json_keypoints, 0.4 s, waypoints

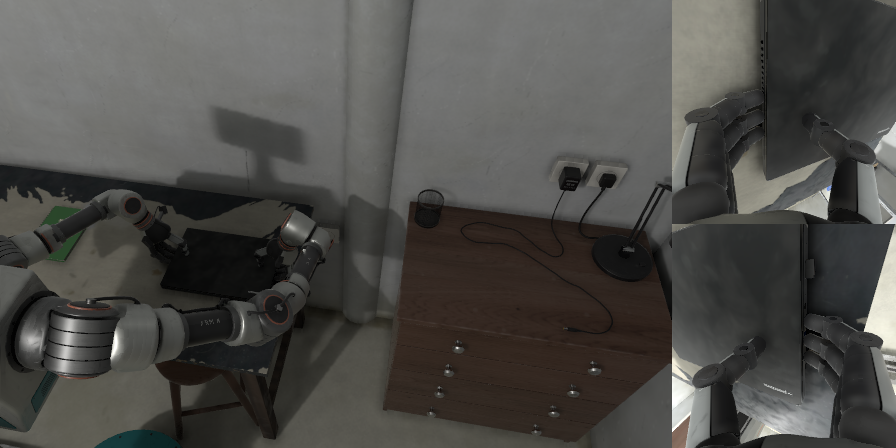R 601 -374 -20, 0 42 -91, 0 -91 -42, 41, tips 0 -29 145, 23 29 147, 0 29 147, -23 29 147. L 600 -76 -20, 0 -42 -91, 0 -91 42, 40, tips 0 29 145, 23 -29 146, 0 -29 146, -23 -29 146. Base. Camera -228 -725 1225, 63 11 -76, 17 -98 0
{"right": {"points": [600.5, -424.3, 88.7, 600.7, -346.5, -7.6, 600.9, -401.5, -33.0], "thumb": [0.0, -29.2, 144.9], "index": [23.0, 29.0, 146.6], "middle": [0.0, 29.0, 146.6], "ring": [-23.0, 29.2, 147.0]}, "left": {"points": [600.0, -25.8, 89.3, 600.1, -103.5, -7.0, 600.0, -48.6, -32.3], "thumb": [0.0, 29.1, 144.8], "index": [23.0, -29.0, 146.4], "middle": [0.0, -29.0, 146.4], "ring": [-23.0, -29.0, 146.4]}, "base": [0.0, 0.0, 0.000]}

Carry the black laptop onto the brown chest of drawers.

{"right": {"points": [600.7, -415.1, 87.9, 600.9, -342.6, -10.7, 601.0, -386.4, -31.1], "thumb": [0.0, -29.6, 144.5], "index": [23.0, 27.0, 146.6], "middle": [0.0, 27.0, 146.6], "ring": [-23.0, 27.1, 146.0]}, "left": {"points": [599.5, -34.6, 88.6, 599.6, -112.2, -7.6, 599.6, -58.5, -32.7], "thumb": [0.0, 29.3, 144.3], "index": [23.0, -27.9, 146.3], "middle": [0.0, -27.9, 146.3], "ring": [-23.0, -27.9, 146.3]}}
